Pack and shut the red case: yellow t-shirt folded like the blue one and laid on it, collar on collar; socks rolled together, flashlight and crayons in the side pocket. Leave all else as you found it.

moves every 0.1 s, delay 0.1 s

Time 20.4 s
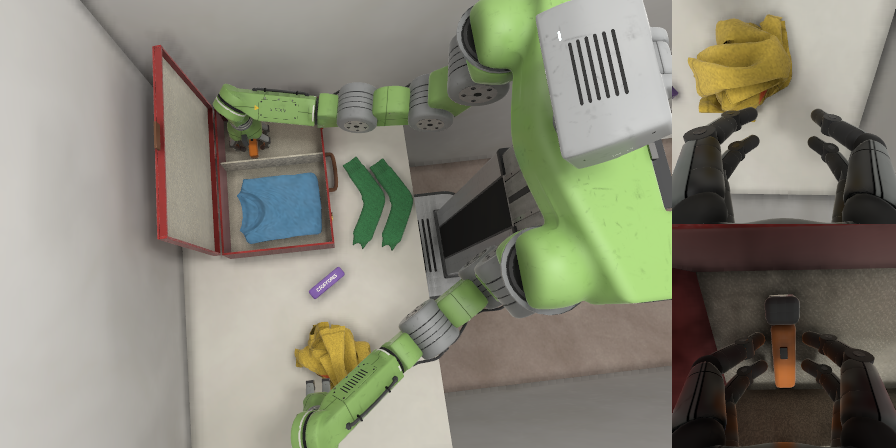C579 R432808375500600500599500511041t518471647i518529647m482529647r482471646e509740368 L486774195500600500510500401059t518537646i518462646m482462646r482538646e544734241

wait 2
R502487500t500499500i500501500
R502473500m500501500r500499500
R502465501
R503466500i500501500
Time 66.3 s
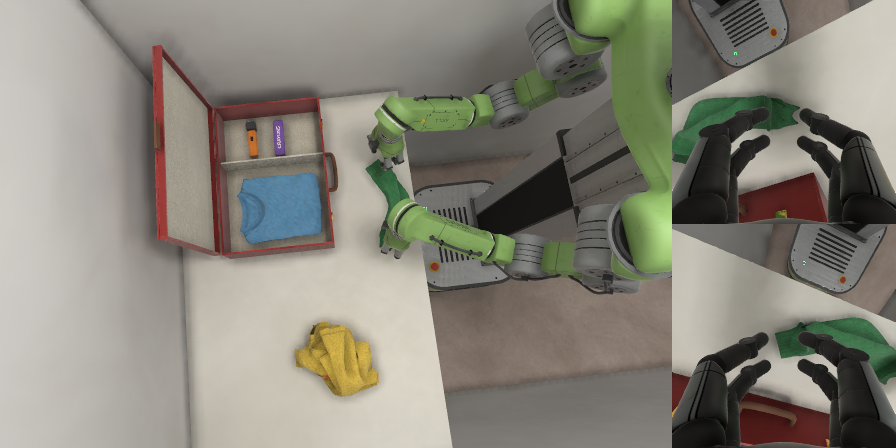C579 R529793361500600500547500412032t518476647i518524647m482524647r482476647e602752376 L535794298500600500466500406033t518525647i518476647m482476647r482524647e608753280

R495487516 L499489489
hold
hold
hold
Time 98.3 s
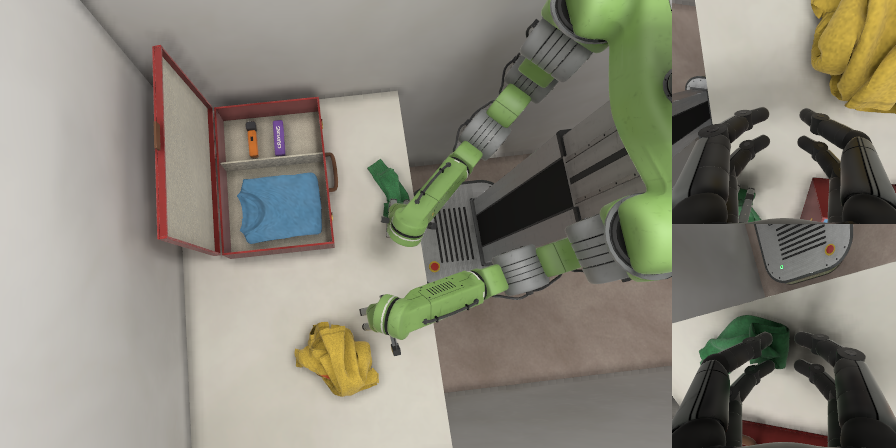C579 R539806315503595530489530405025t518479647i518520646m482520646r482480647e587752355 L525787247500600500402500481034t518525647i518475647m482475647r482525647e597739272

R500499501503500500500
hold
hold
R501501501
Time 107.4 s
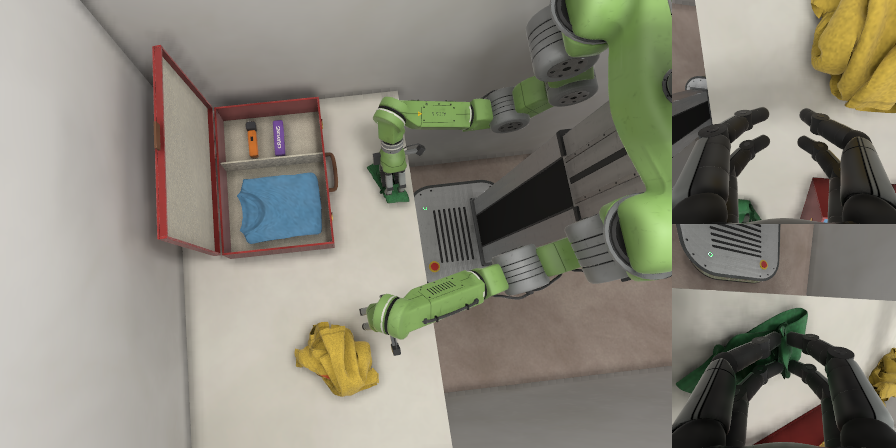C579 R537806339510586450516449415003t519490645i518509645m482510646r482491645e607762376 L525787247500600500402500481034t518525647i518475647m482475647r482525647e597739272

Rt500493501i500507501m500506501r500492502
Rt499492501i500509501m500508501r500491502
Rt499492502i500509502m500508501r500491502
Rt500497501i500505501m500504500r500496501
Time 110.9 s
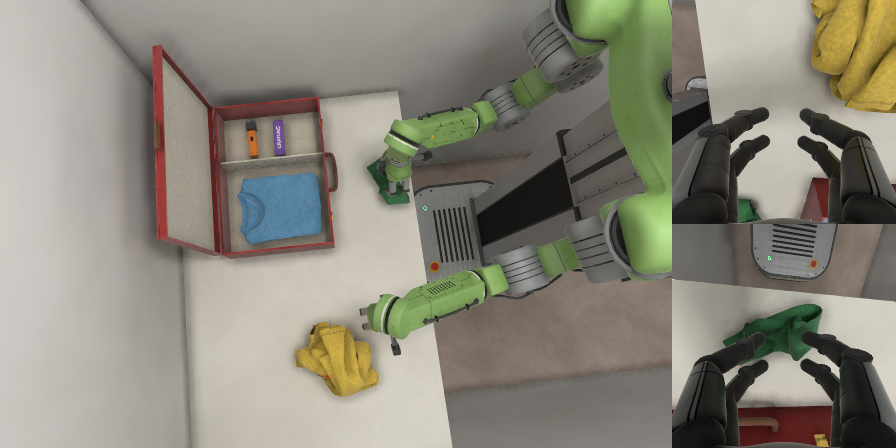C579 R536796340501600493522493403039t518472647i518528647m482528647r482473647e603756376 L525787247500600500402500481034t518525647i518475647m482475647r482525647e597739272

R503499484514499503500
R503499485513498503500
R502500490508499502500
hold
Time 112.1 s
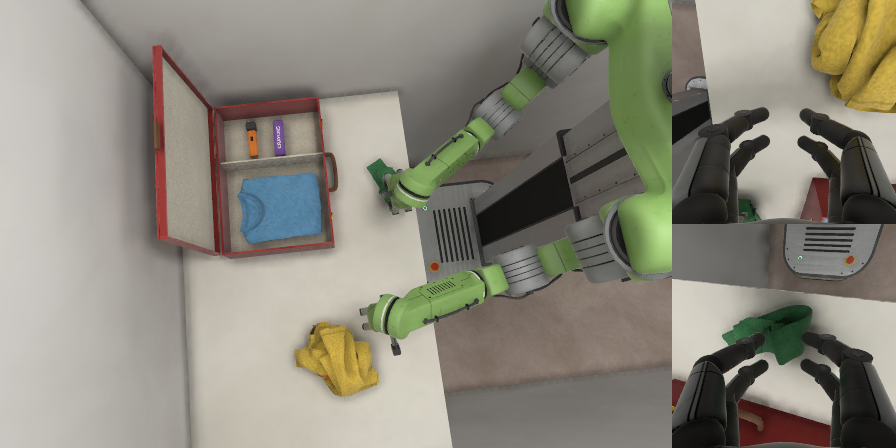C579 R537800332495597524521525405039t518472647i518528647m482528647r482473647e597753369 L525787247500600500402500481034t518525647i518475647m482475647r482525647e597739272

R504515494509502503500
R503512497
R501509499
R501508501
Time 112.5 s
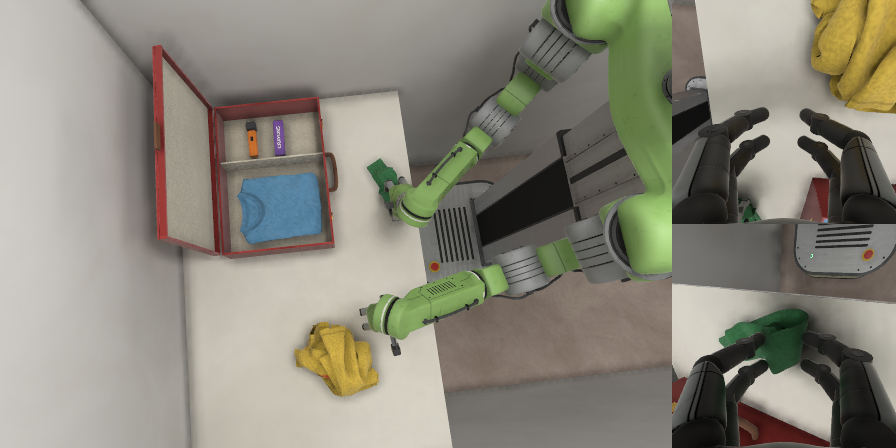C579 R538805330493594534518535408039t518472647i518528647m482528647r482473647e595754365 L525787247500600500402500481034t518525647i518475647m482475647r482525647e597739272

R501507501500500500500
R501507501
R501507500
hold
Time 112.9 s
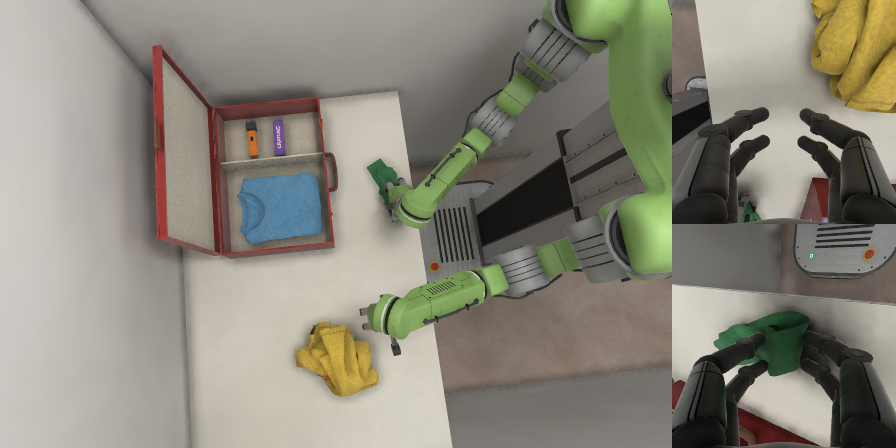C579 R538808330493594534518535408039t518472647i518528647m482528647r482473647e595756365 L525787247500600500402500481034t518525647i518475647m482475647r482525647e597739272

hold
R500502501
hold
Rt500503500i500498500m500498500r500503500
R501502502t500508498i500490497m500490497r500511497
R500502503501500500500t500514496i500480494m500480494r500520494
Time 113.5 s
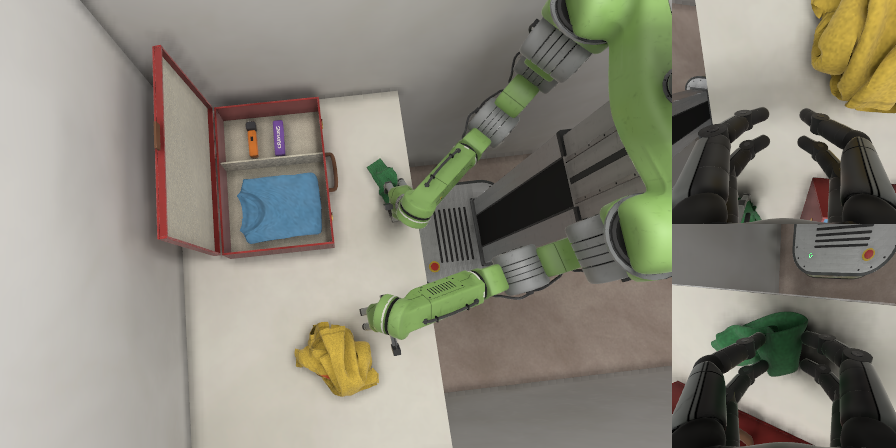C579 R538809330493594534519535408036t518474647i518526647m482526647r482474647e595756365 L525787247500600500402500481034t518525647i518475647m482475647r482525647e597739272

R500502503502500501500t500518493i500474490m500474490r500526489
R500501503502500501500t500515495i500479493m500479493r500521492
R501501503502500501500t500510497r500514495
R500501503
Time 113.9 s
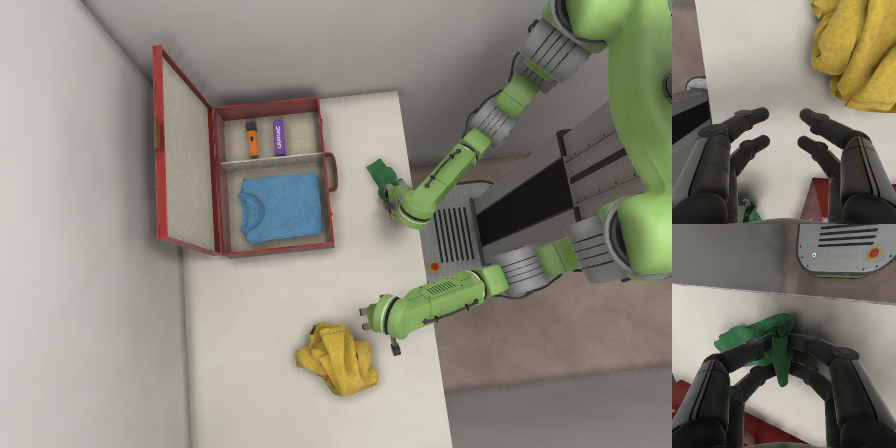C579 R538809331492593536518537409006t518486643i518508641m482510642r482489642e595756365 L525787247500600500402500481034t518525647i518475647m482475647r482525647e597739272

R500501504496500499500t500511497i500488496m500486495r500515495
R500500505491500498500r500515494
R500499505488500498500t500512496i500486494m500484493r500517493
R500499505487500498500t500512495i500485494
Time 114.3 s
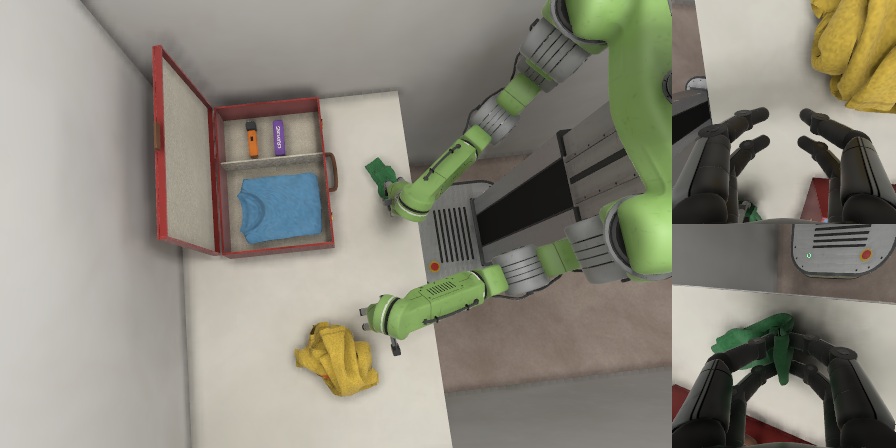C579 R538809332494595529519530406005t518487645i518509643m482510644r482490644e596757367 L525787247500600500402500481034t518525647i518475647m482475647r482525647e597739272

R500499504486500497500t500511496i500487495m500485494r500515494
R500499504485500496500t500510496m500486494r500514494
R500499504483500496500i500488495m500486495r500513495
R500499504484500497500t500508497i500489496m500488496r500511496
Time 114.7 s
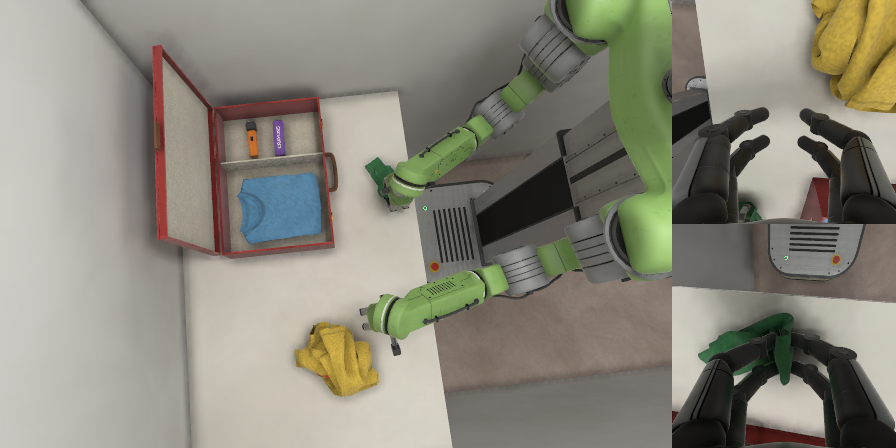C579 R538808333499600509519509402005t518488645i518510644m482511644r482491644e600759372 L525787247500600500402500481034t518525647i518475647m482475647r482525647e597739272

R500500503490500499500t500506498i500491497m500490496r500509497
Rt500505499i500493498m500492497r500507498
Rt500503499i500495499m500494498r500504499
Rt500502500i500497499m500496499r500503500
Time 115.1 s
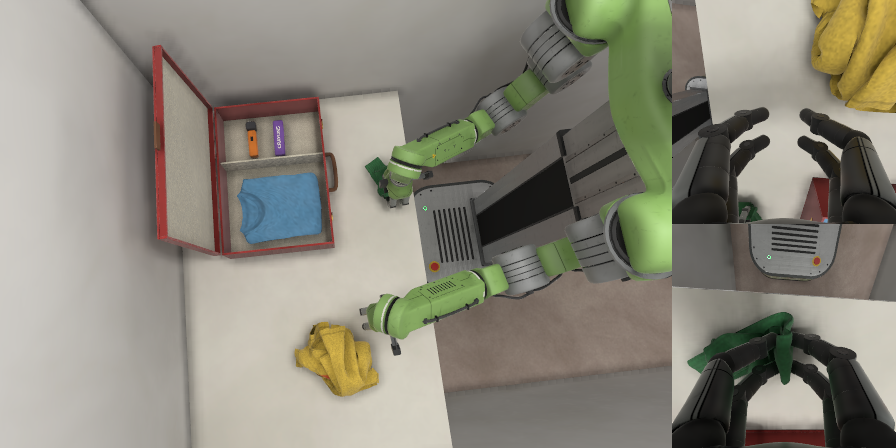C579 R538808334500600496519496402006t518488646i518511645m482511645r482490645e603760375 L525787247500600500402500481034t518525647i518475647m482475647r482525647e597739272

Ri500498500m500497500r500502500
Rt500501500i500499500m500498500r500501500
Rm500498500
Rr500501500
Rt500501500i500499500m500499500
Rr500501500
Rm500498499r500501500
Rt500506498i500492497m500491496r500508497
Rt500512495i500483492m500483492r500516493
Rt500517492i500476488m500476488r500523488
Ri500477488
hold
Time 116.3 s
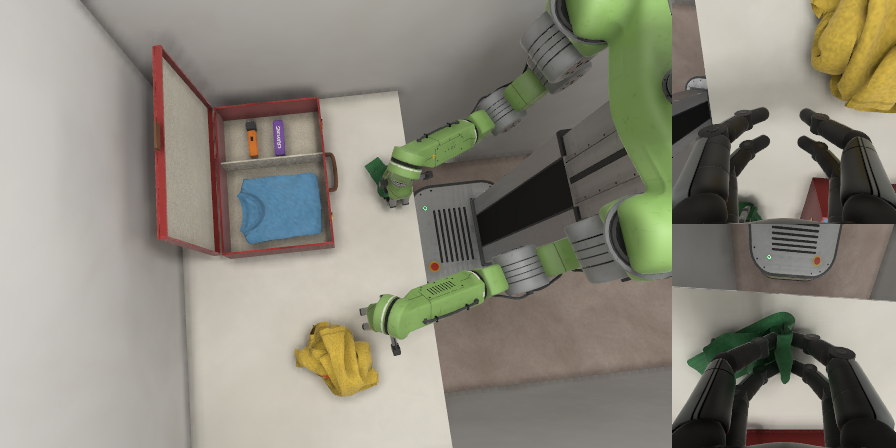C579 R538808334500600496519496402005t518489646i518510645m482511646r482491645e602760375 L525787247500600500402500481034t518525647i518475647m482475647r482525647e597739272

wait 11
R500496503497498499500
R500492505495497499500
R499490506494497499500
R499491506494496499500
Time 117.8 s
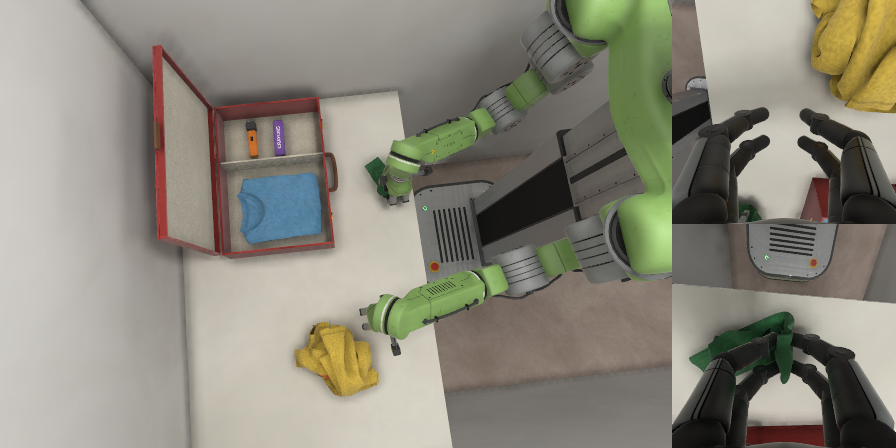C579 R537805335501600492522492403005t518489646i518510646m482511646r482491645e603760375 L525787247500600500402500481034t518525647i518475647m482475647r482525647e597739272

R498492508491495498500
R497493511488495496500
R496493513486494496500
R496494513486494496500
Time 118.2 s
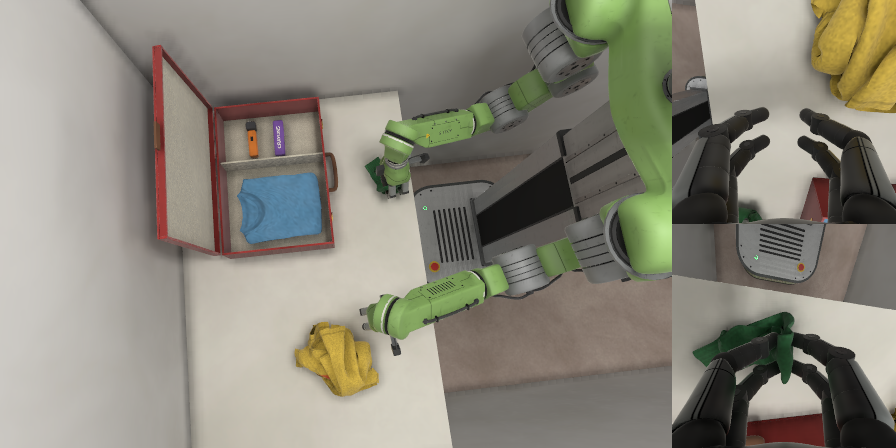C579 R536801338506597478528477407005t518489646i518510646m482511646r482491645e603759376 L525787247500600500402500481034t518525647i518475647m482475647r482525647e597739272

R497497512488495496500
R497500510490495496500
R498503508491496496500
R497503508491496496500
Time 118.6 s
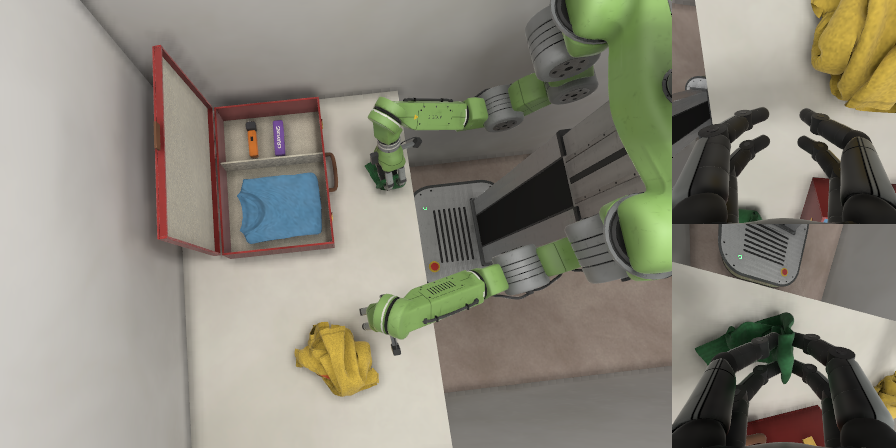C579 R535800342514591462533460415004t518490646i518510646m482511646r482492645e601758376 L525787247500600500402500481034t518525647i518475647m482475647r482525647e597739272

R497503509491496496500
R497503509491496497500
R498505507494497498500
R498506506498498499500
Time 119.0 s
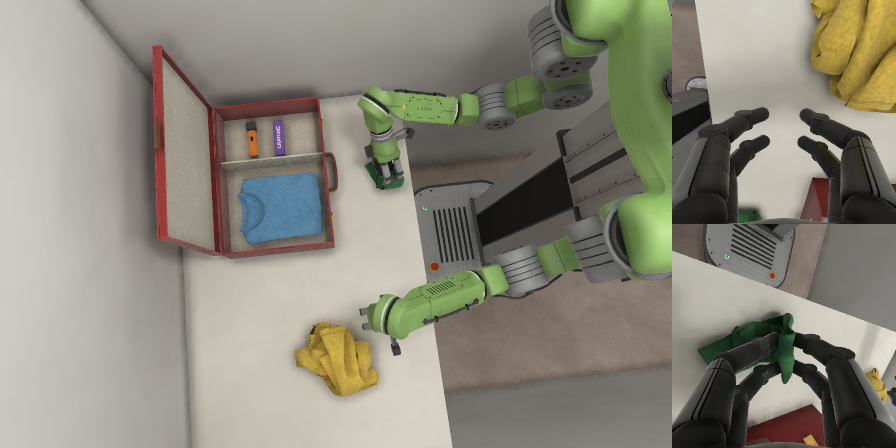C579 R533801345521585452535447423004t518490645i518511646m482511646r482492644e597757376 L525787247500600500402500481034t518525647i518475647m482475647r482525647e597739272

R498508505500498500500
R498508505
R498508505500498501500
R499508505
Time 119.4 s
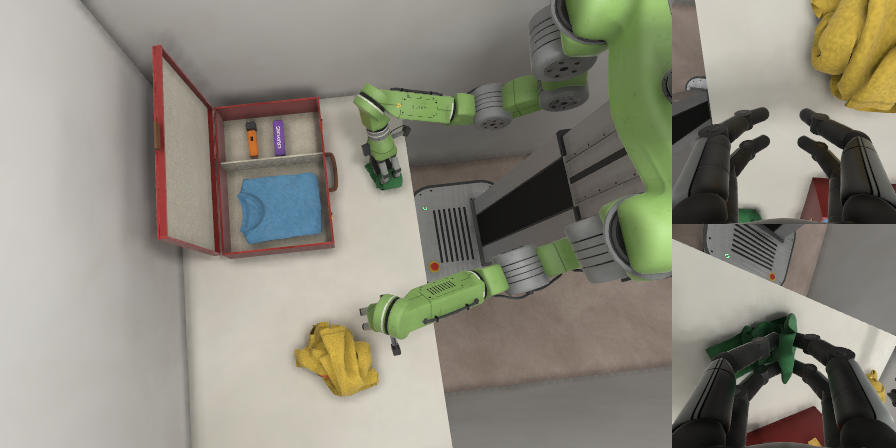C579 R532803347523584451537446424004t518490645i518511646m482511646r482492644e595757376 L525787247500600500402500481034t518525647i518475647m482475647r482525647e597739272

R500506503
hold
hold
hold
hold
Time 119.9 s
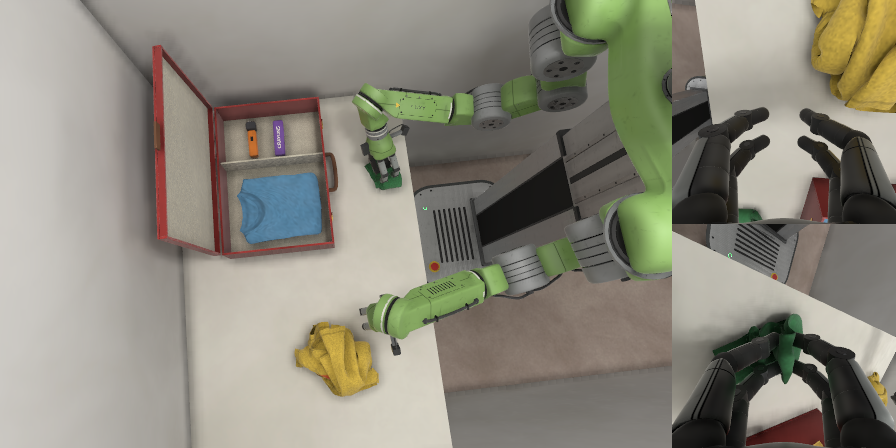C579 R532805348523585452538447424004t518490645i518511646m482511646r482492644e595758376 L525787247500600500402500481034t518525647i518475647m482475647r482525647e597739272

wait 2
R499501503
R498501505
R497501506
R498502506
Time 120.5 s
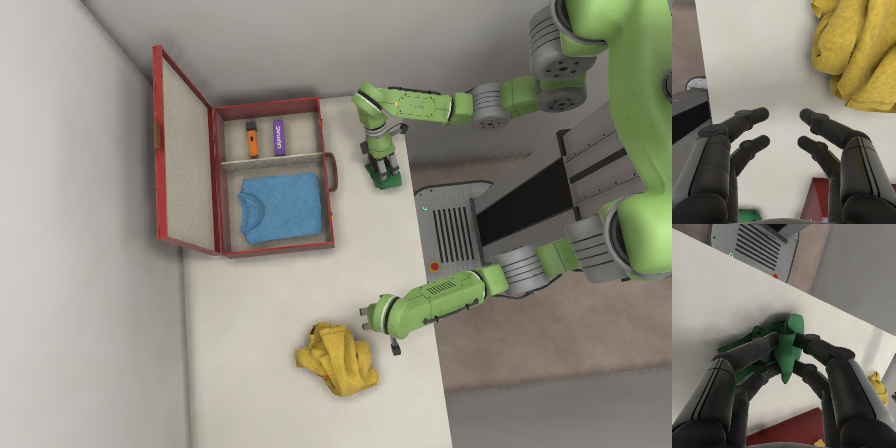C579 R531805350523585452538447424004t518490645i518511646m482511646r482492644e594757377 L525787247500600500402500481034t518525647i518475647m482475647r482525647e597739272

hold
R500501501
hold
hold
Rr500520490
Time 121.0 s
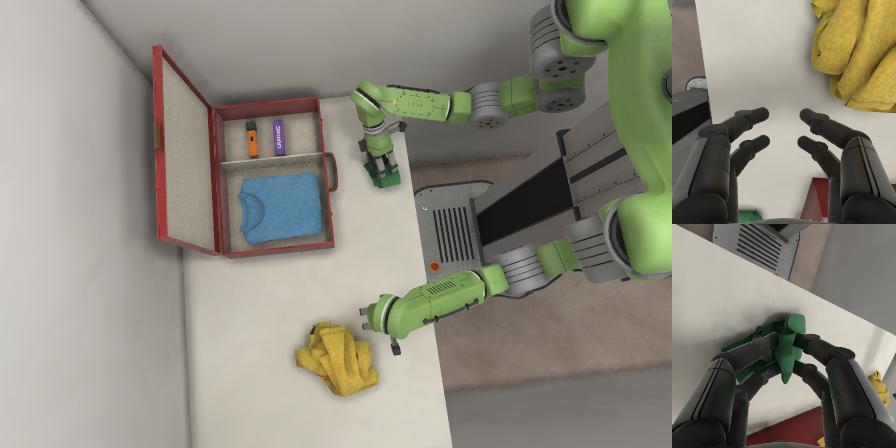C579 R530805351523585452538447424004t518490645i518511646m482511646r482492644e593757377 L525787247500600500402500481034t518525647i518475647m482475647r482525647e597739272

Rt500513494i500479489m500478489r500519491
R501500500i500479490m500479489r500518492
Rt500509496i500485493m500484493r500513495
R501500501t500502499i500495497m500495497r500502499
Rt500496501i500503500m500502500r500495501
Rt500496501i500503500m500503500r500494502
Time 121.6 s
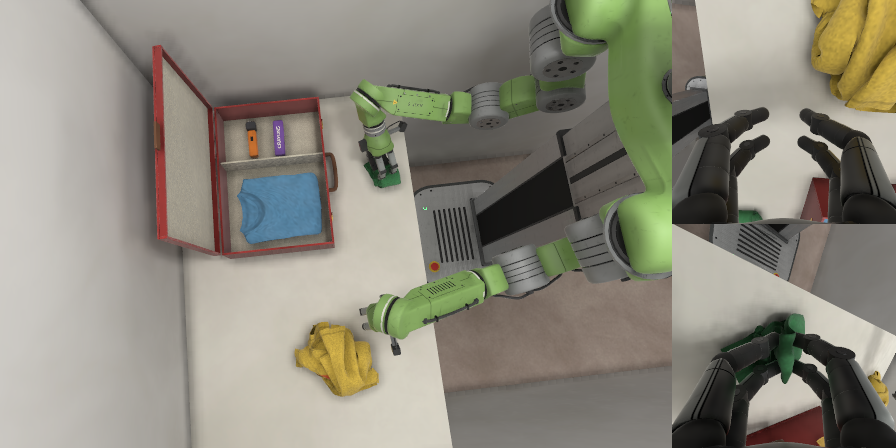C579 R531805351523585452538447424005t518490646i518511646m482512647r482491645e593757377 L525787247500600500402500481034t518525647i518475647m482475647r482525647e597739272

Rt500496501i500503501r500494502
Rt500495500i500504500m500504500r500494501
R501500500t500496500i500504500r500496500
Rt500498500
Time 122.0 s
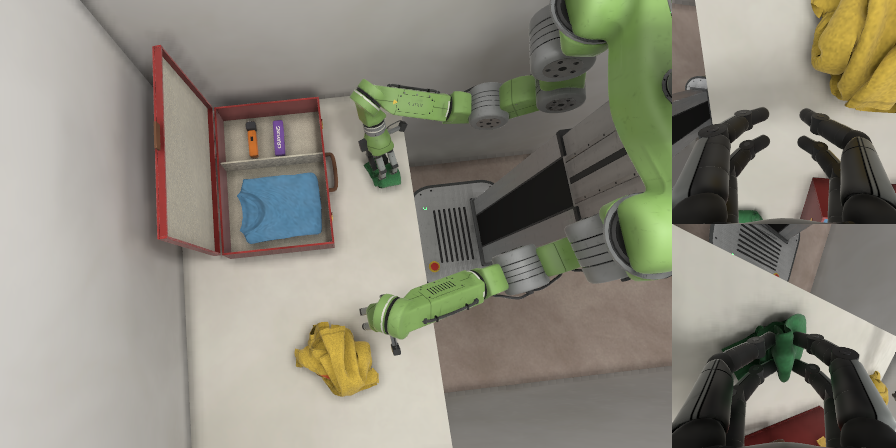C579 R531805351523585452538447424015t518484647i518515647m482515647r482484647e593757377 L525787247500600500402500481034t518525647i518475647m482475647r482525647e597739272

Ri500501500
Rt500498500i500503500m500504500r500497500
Rt500497500
R500500500
hold
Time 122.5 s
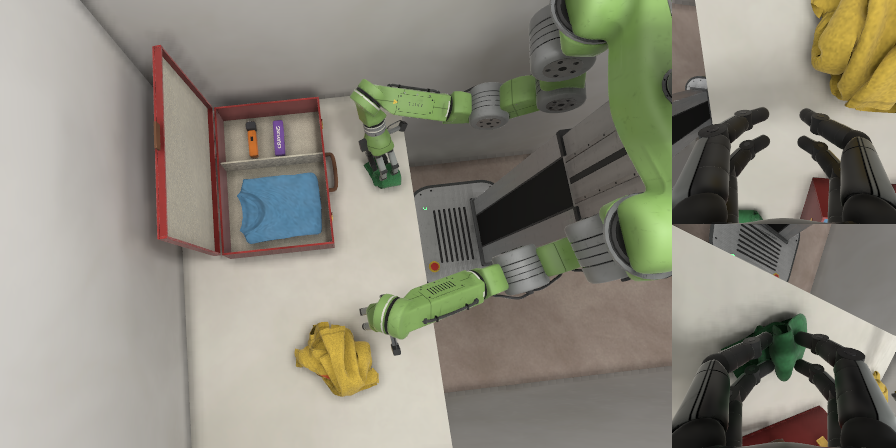C579 R531805351523585452538447424024t518480647i518520647m482520646r482480647e593757377 L525787247500600500402500481034t518525647i518475647m482475647r482525647e597739272

R501500500t500498500i500503500m500503500r500497500
Rt500497500i500504500m500503500r500496500
R501500500i500503500m500503500
hold
hold
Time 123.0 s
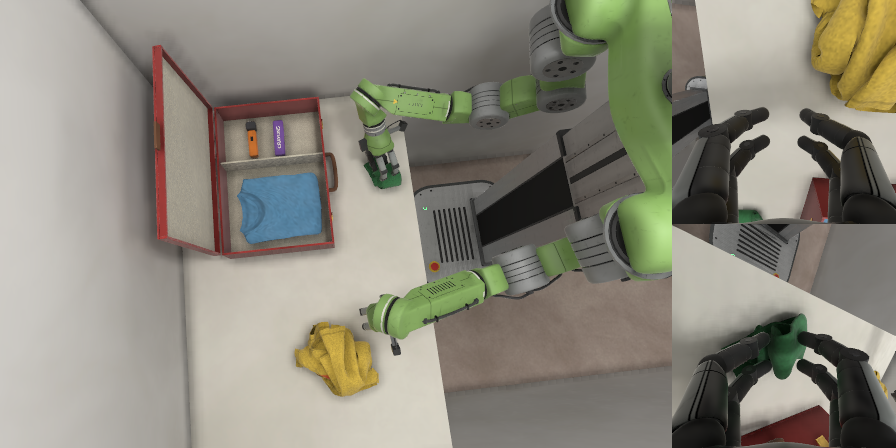C579 R531804351523585452538447424031t518477647i518524647m482523647r482477647e593757377 L525787247500600500402500481034t518525647i518475647m482475647r482525647e597739272

hold
R499499504503500501500t500498500i500502500m500502500r500498500
R497498507506500503500t500497500i500503500m500503500
R497497507508500504500t500496500i500504500m500504500r500496500
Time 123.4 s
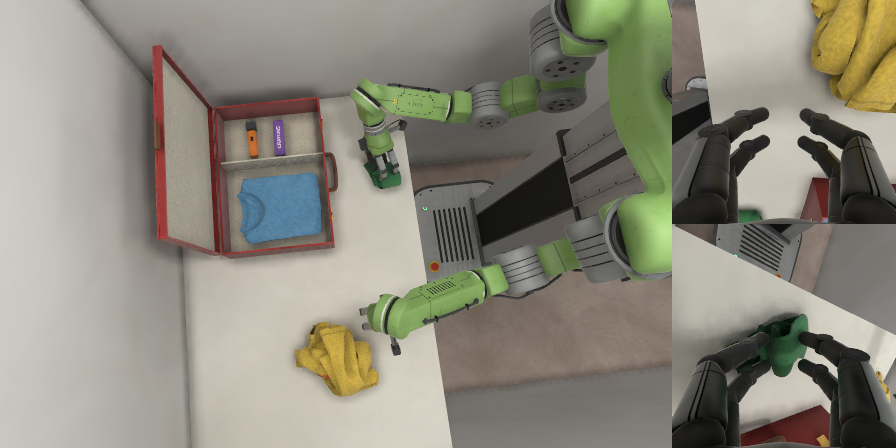C579 R530804352522586454538449423033t518475647i518525647m482525647r482475647e593757377 L525787247500600500402500481034t518525647i518475647m482475647r482525647e597739272

R497497507509500504500t500498500i500502500m500502500r500498500
R499492505511500505500t500497500i500503500m500503500r500497500
R500487501514500507500
R501483499516500508500t500498500i500503500m500502500r500498500
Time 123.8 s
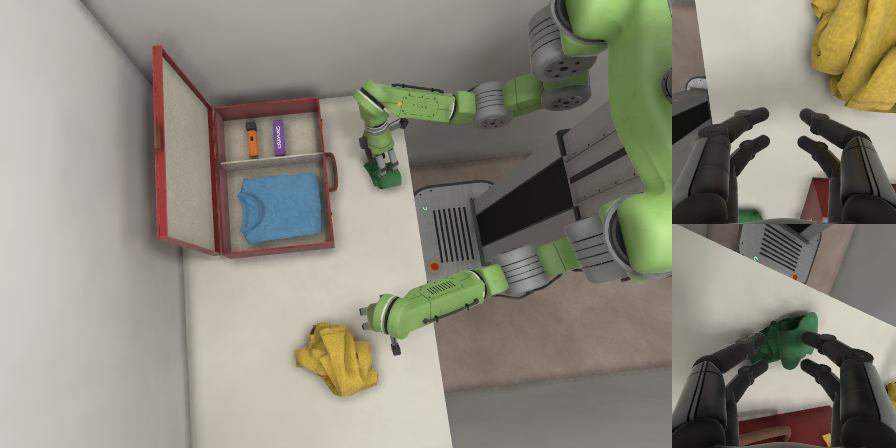C579 R529801355516593467541464416040t518472647i518528647m482528647r482472647e595755376 L525787247500600500402500481034t518525647i518475647m482475647r482525647e597739272

R502484498516500508500m500502500r500498500
R503489493514500507500t500499500
R505495488512500506500t500499500
R506499485511500505500
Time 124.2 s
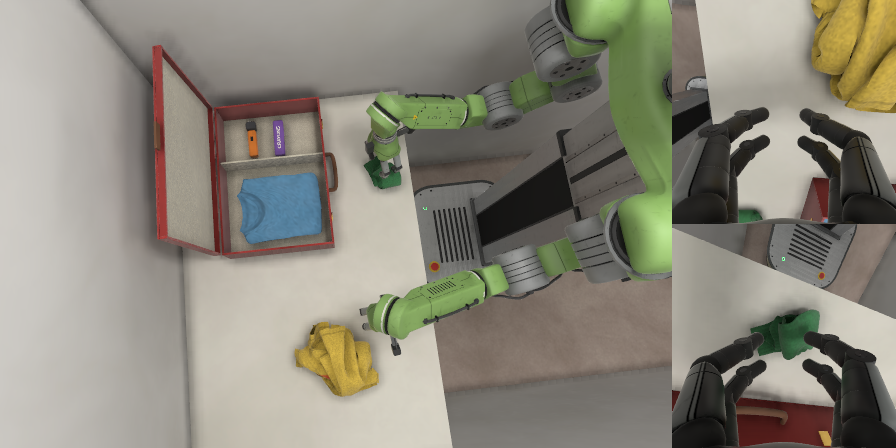C579 R529795353505599488544487411044t518470647i518530647m482530647r482470647e599754375 L525787247500600500402500481034t518525647i518475647m482475647r482525647e597739272

R507499484511500505500
R507499484511500506500e504496499
R507499486511500506500
R504500491
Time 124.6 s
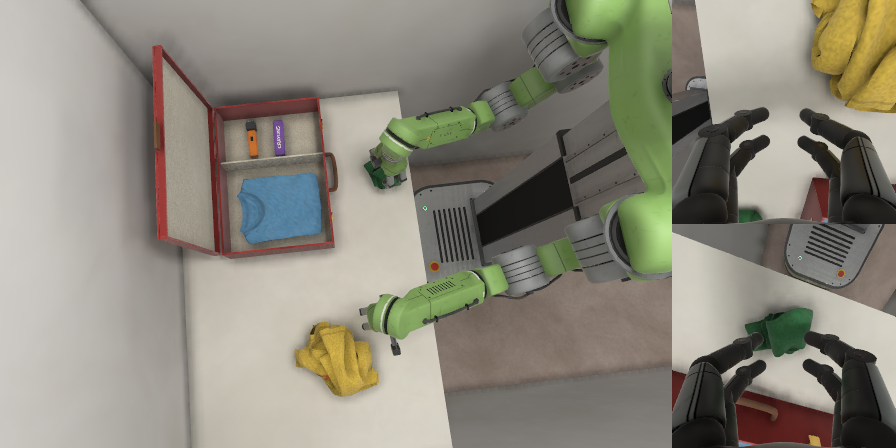C579 R531794347497600505544506410045t518470647i518530647m482530647r482470647e601753375 L525787247500600500402500481034t518525647i518475647m482475647r482525647e597739272

R502501497502500501500
hold
hold
R502507498504502502500
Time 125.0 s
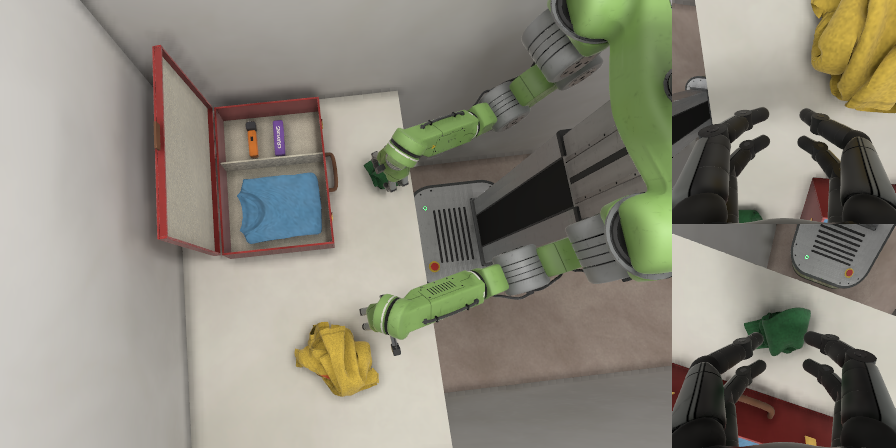C579 R532794346495599509544510411045t518470647i518530647m482530647r482470647e601753374 L525787247500600500402500481034t518525647i518475647m482475647r482525647e597739272

R504514495508503504500t500501500i500499500m500499500r500502500
R504517494511504505500r500501500
R504517494511504505500t500502500i500498500m500498500r500502500
R504517494510504505500t500505499i500493499m500493499r500507499
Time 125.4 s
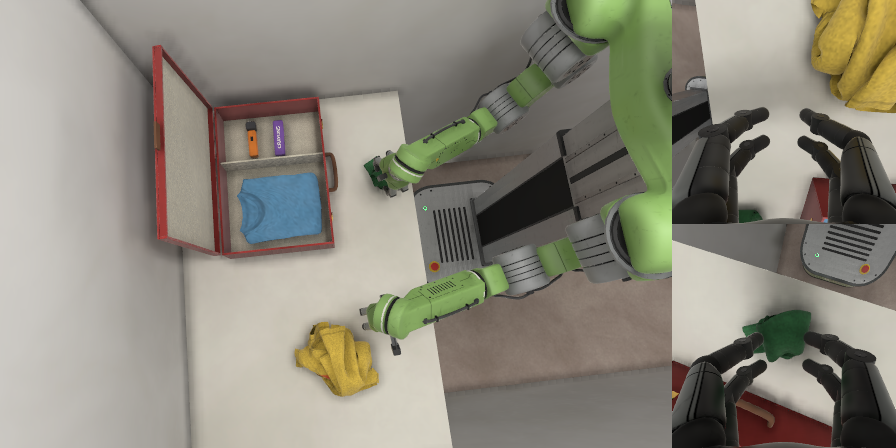C579 R533799344490597521539523411043t518470647i518530647m482530647r482471647e601755374 L525787247500600500402500481034t518525647i518475647m482475647r482525647e597739272

R504516495509504504500t500501500i500499500m500499500r500501500
R503513497506502503500
R502510499
R502509501500500500500
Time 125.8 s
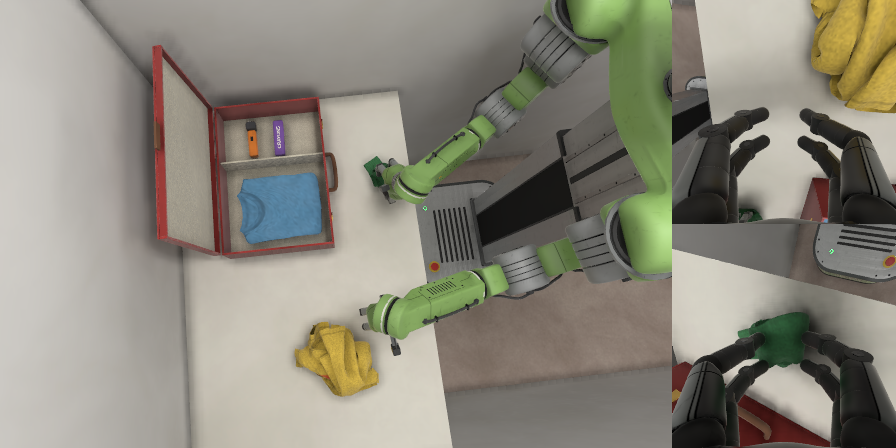C579 R533805343487594533534535413039t518472647i518528647m482528647r482473647e600757372 L525787247500600500402500481034t518525647i518475647m482475647r482525647e597739272

R501508501
R500508501
R500507500
R501505500
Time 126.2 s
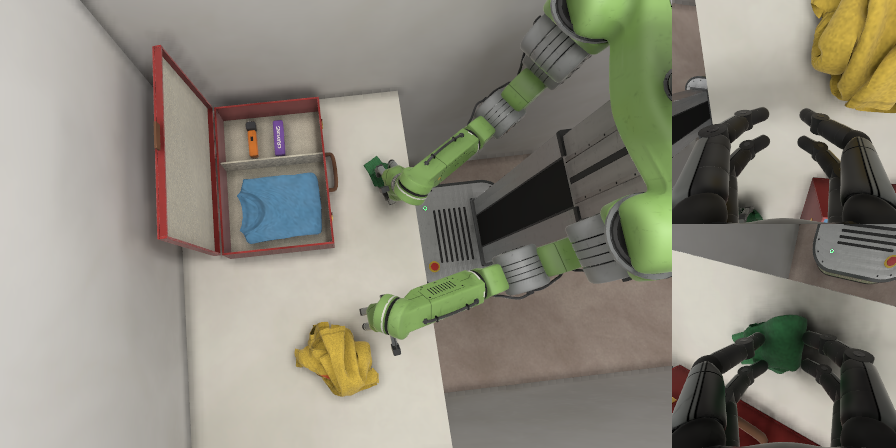C579 R533808343487594533534535413040t518472647i518528647m482528647r482472647e600758372 L525787247500600500402500481034t518525647i518475647m482475647r482525647e597739272

hold
hold
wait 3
R500502502501500500500t500503499i500496499m500495499r500505499
R499502503t500510497i500486496m500486496r500515496
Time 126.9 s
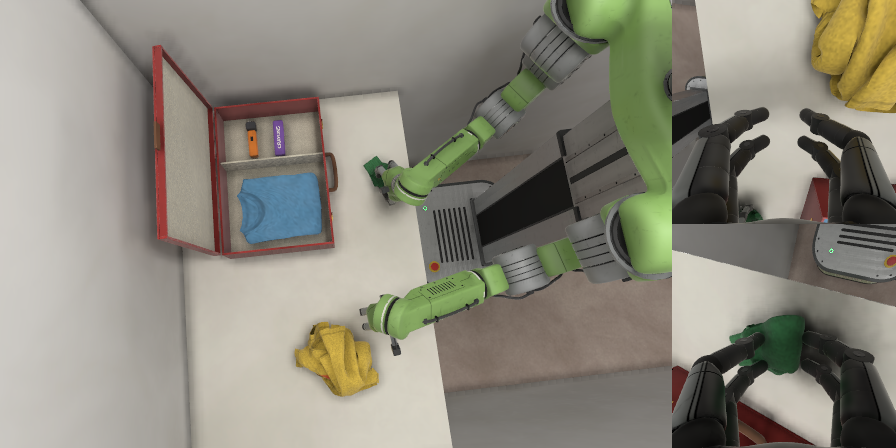C579 R534809343487594532534535413040t518472647i518528647m482528647r482472647e600758372 L525787247500600500402500481034t518525647i518475647m482475647r482525647e597739272

R499502503502500501500t500516495i500477492m500477492r500524492
R500501503t500517495i500476492m500477492r500523491
R500501503502500501500t500513496i500482494m500483494r500517493
R500501503t500511497m500487496r500513495
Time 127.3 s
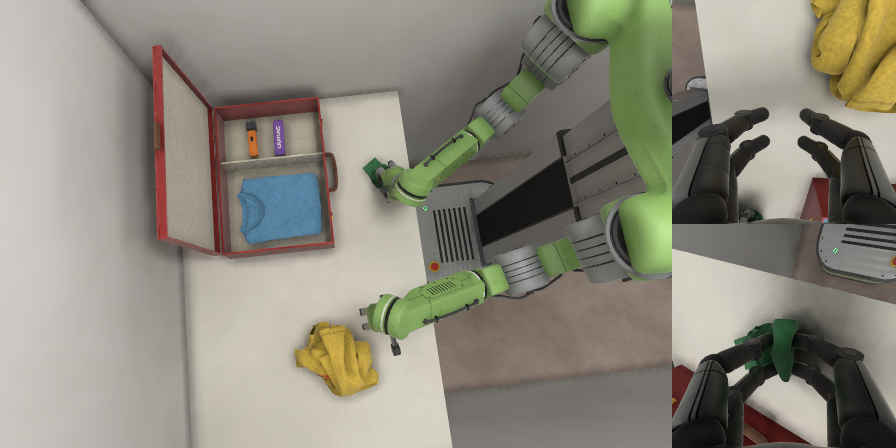C579 R533809344486593535534537413009t518485643i518510641m482511641r482490642e600758372 L525787247500600500402500481034t518525647i518475647m482475647r482525647e597739272

R500501503497500499500t500511497i500488496m500487496r500514495
R499500504493500498500i500487495m500487495r500515494
R499499505491500497500t500511496i500485494m500486494r500516494
R499499505490500496500t500512496m500485494
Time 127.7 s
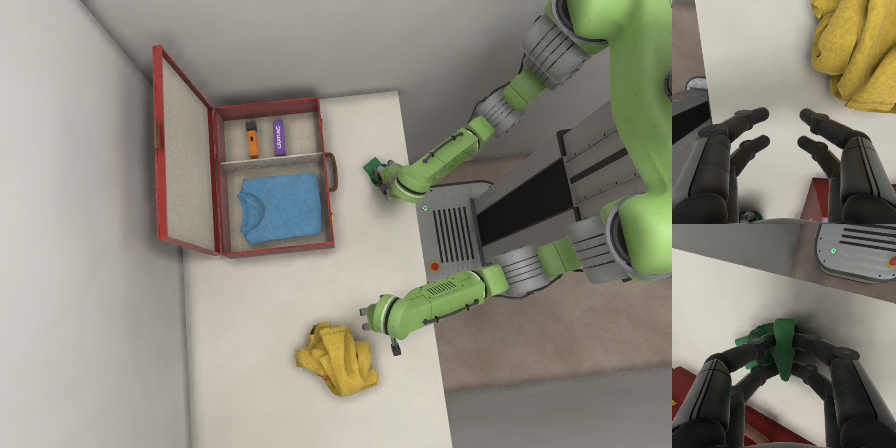C579 R533809345488594531534534412007t518487644i518510643m482510643r482490643e601759373 L525787247500600500402500481034t518525647i518475647m482475647r482525647e597739272

R499499504488500495500i500484493r500517493
R499499504485500494500t500512495m500484493
R500499504484500494500i500483493m500484493r500516493
R500499504485500494500t500509497i500486495m500486495r500513495
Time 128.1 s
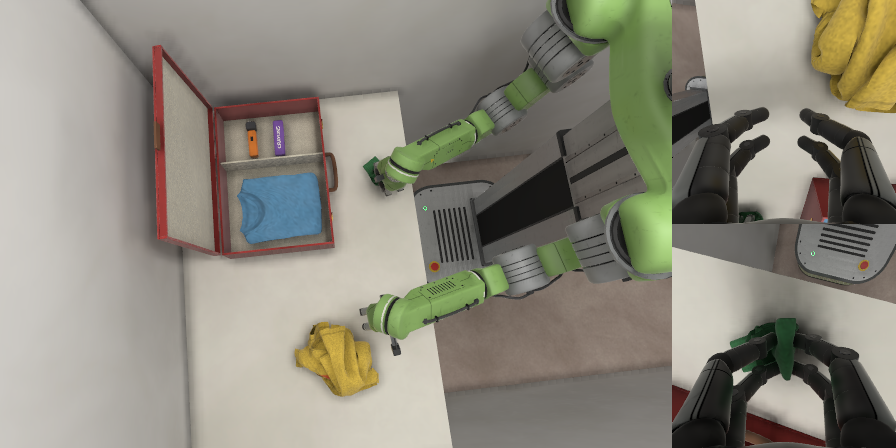C579 R532808346494599514536515408007t518488644i518511644m482511644r482491643e602759375 L525787247500600500402500481034t518525647i518475647m482475647r482525647e597739272

R500499503490500496500t500507498i500488496m500489496r500510496
Rt500506499i500491497m500491497r500508498
Rt500504499i500493498m500494498r500505499
Rt500503499i500495498m500496499r500503499
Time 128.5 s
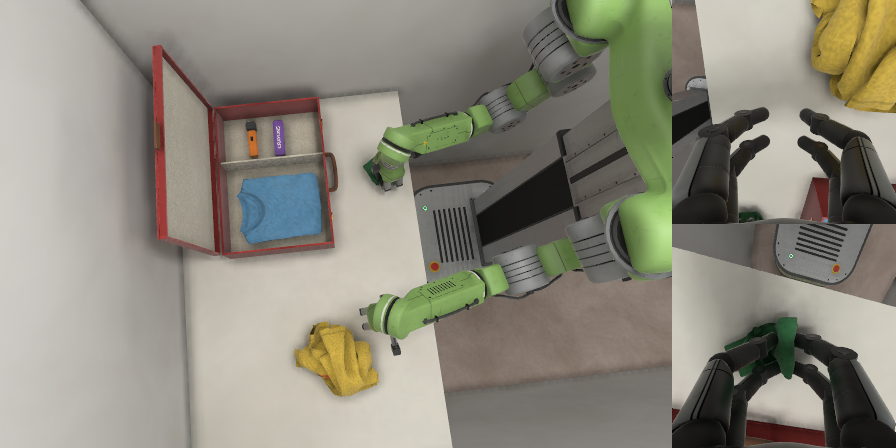C579 R532807347500600499536499407007t518488645i518511645m482511645r482491644e602759375 L525787247500600500402500481034t518525647i518475647m482475647r482525647e597739272

Rt500502500i500497499m500497500r500502500
Rt500501500i500498499m500498500r500501500
Rt500502500i500496499m500497499r500502500
Rt500508497i500488496m500489496r500510496
Rt500514494i500480491m500481491r500518491
Rt500516492i500477488m500478488r500521489
Rm500478489
Rt500515493i500478489r500521490
hold
